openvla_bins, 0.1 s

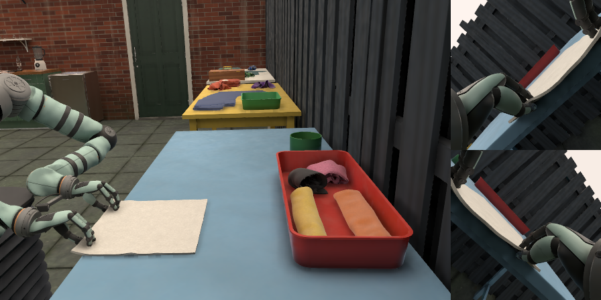R -311 205 809, 68 71 18, 73 -64 -23, 2, tips 13 33 105, 18 50 106, 3 46 107. L -303 156 970, 67 72 18, -74 63 23, 4, tips 13 -29 105, 18 -46 106, 3 -46 106. Base. Camera 425, -4 -96 -29

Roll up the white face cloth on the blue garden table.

128 128 128 128 128 128 0 128 129 128 128 128 128 128 128 128 128 128 128 128 128 128 0 128 127 128 128 129 128 128 129 128 128 128 128
